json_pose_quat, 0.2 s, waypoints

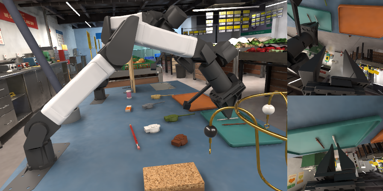R 614 -116 24, 57 7 -82, -11 99 1, 13. L 517 18 169, 68 -12 -72, 8 99 -9, 57. Camera 360 -707 274, -4 96 -26, 100 2 -8
{"right": {"position": [0.614, -0.116, 0.024], "rotation": [0.301, -0.052, 0.952, 0.021], "gripper": 0.013}, "left": {"position": [0.517, 0.018, 0.169], "rotation": [0.370, 0.018, 0.927, -0.056], "gripper": 0.057}}

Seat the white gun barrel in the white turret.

{"right": {"position": [0.614, -0.115, 0.018], "rotation": [0.300, -0.052, 0.952, 0.020]}, "left": {"rotation": [0.370, 0.019, 0.927, -0.056]}}
